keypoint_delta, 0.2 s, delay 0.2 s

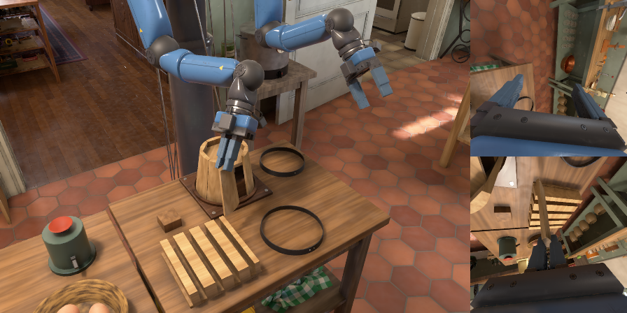R -30 542 735, -26 75 -61, 83 -14 -54, 12. L 362 461 920, 38 71 -59, 23 -70 -68, 94. Base. Camera 743, 0 58 82, 100 1 0

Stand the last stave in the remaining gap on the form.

R554520564464500536434503537 L500500500 B500500500
